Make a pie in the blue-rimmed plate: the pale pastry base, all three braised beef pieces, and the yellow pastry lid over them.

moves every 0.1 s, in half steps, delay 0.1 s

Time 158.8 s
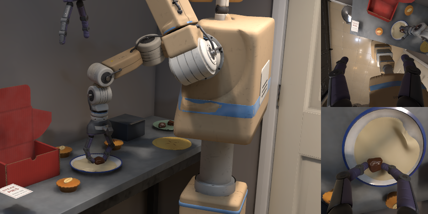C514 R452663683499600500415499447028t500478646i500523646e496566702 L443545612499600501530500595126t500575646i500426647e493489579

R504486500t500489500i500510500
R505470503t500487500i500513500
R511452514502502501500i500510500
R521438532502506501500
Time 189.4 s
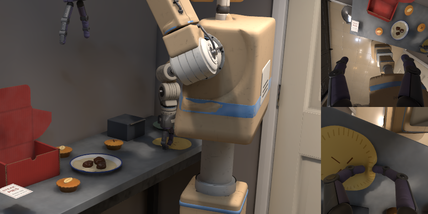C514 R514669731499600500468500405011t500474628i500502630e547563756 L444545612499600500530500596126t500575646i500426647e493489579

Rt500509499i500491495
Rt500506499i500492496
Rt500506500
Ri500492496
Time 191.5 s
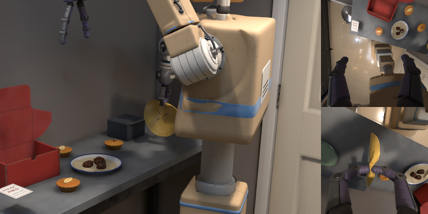C514 R504625732492600502474500404000t500483630i500500630e551539758 L444545612499600500530500596126t500575646i500426647e493489579

R413486440501496503500
R416480439500498504500e407472457
R417476442500498504500e416464453
R417482442500498504500e420474448
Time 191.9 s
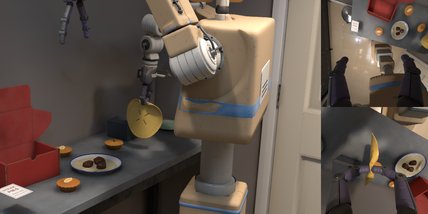C514 R486622721491600502475500403000t500483630i500500630e532532749 L444545612499600500530500595126t500575646i500426647e493489579

R417498442502496505500e421494446
R421512446501496507500e429508448
R426516451
R437516456500498504500
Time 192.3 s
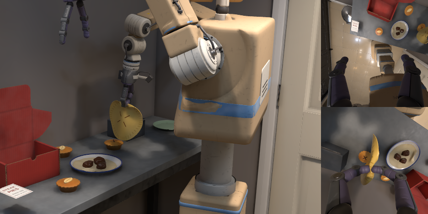C514 R469623710488599502478500403000t500483630i500500630e517532738 L444545612499600500530500595126t500575646i500426647e493489579

R446514460500498504500
R456512467500498504500
R465508475501498503500
R473504481501498503500
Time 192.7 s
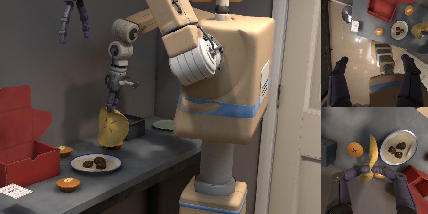C514 R459626703486599502479499402000t500483630i500500630e509535730 L444545612499600500530500595126t500575646i500426647e493489579

R484502486
R493500490
hold
R501498498
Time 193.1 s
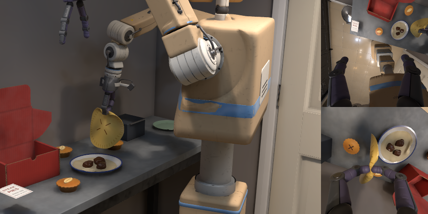C514 R457627701486599502479499402000t500483630i500500630e507536728 L444545612499600500530500595126t500575646i500426647e493489579

hold
hold
hold
hold
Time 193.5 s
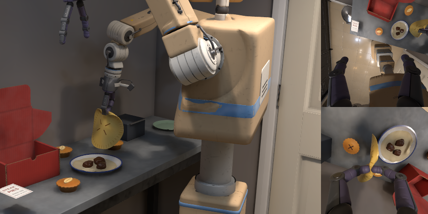C514 R456627701485599502479499402000t500483630i500500630e507536728 L444545612499600500530500596126t500575646i500426647e493489579

hold
hold
hold
hold
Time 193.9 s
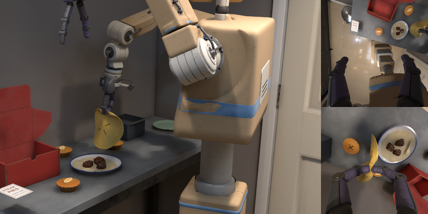C514 R456627701485599502479499402000t500483630i500500630e507536728 L444545612499600500530500596126t500575646i500426647e493489579

hold
hold
hold
hold
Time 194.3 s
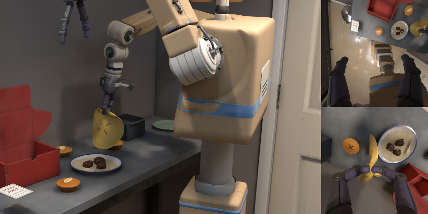C514 R456627701485599502479499402000t500483630i500500630e507536728 L444545612499600500530500595126t500575646i500426647e493489579

hold
hold
hold
hold
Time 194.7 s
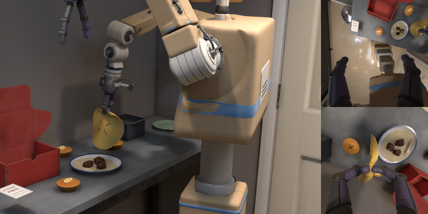C514 R456627701485599502479499402000t500483630i500500630e507536728 L444545612499600500530500595126t500575646i500426647e493489579

hold
hold
hold
hold
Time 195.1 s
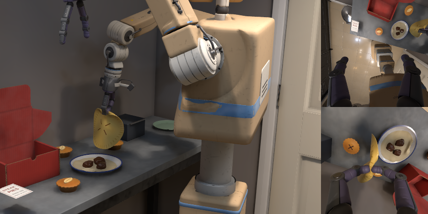C514 R456627701485599502479499402000t500483630i500500630e507536728 L444545612499600500530500595126t500575646i500426647e493489579

hold
hold
hold
hold
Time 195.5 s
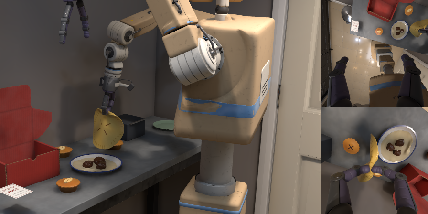C514 R456627701485599502479499402000t500483630i500500630e507536728 L444545612499600500530500595126t500575646i500426647e493489579

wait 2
R506512507
R506530511
R506542507
R503542495
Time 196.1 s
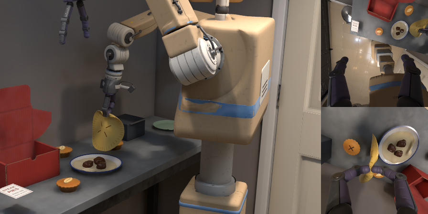C514 R457631703486599502479499402000t500483630i500500630e507539729 L444545612499600500530500595126t500575646i500426647e493489579

R497532472
R493520453
R491510443
R489508442
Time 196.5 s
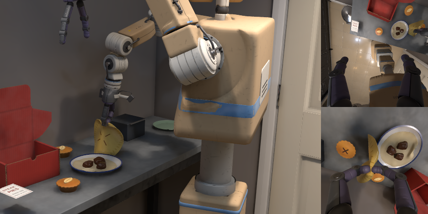C514 R456638697486599502479499402000t500483630i500500630e503544723 L444545612499600500530500595126t500575646i500426647e493489579

R491508443e475508453
R491512443e476508452
R490516445
R492520446
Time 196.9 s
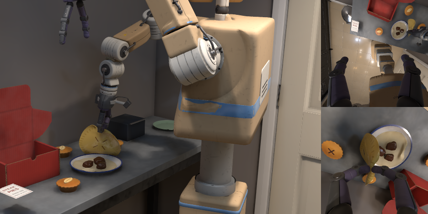C514 R453641686486599503479499402000t500483630i500500630e498546714 L444545612499600500530500595126t500575646i500426647e493489579

R493522448
R494524451
R493528453
R492532455
